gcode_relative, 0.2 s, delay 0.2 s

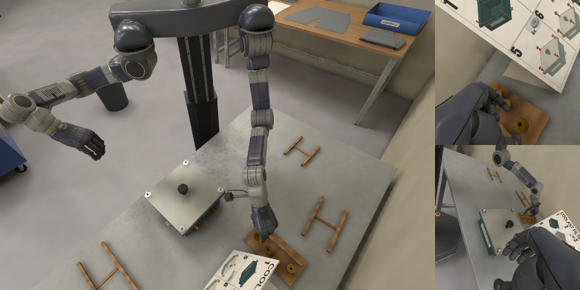R 267 -436 322, 0 -1 -100, 26 97 -1, 40, tips 15 19 124, 21 74 126, 4 74 125, -13 75 122, -28 76 109. L 591 82 64, 0 0 -100, -100 -7 0, 26, tips 15 -18 124, 16 -75 125, 6 -43 74, -10 -40 66, -21 -39 60. Base. Camera 855 -88 916, -64 10 -76, 22 97 -5

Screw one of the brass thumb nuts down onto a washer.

T1 G91 G1 X0.0 Y0.0 Z0.0 A0.0 B0.0 C0.0 S39.8
T2 G91 G1 X0.2 Y0.7 Z0.2 A0.1 B0.3 C-0.1 S25.2
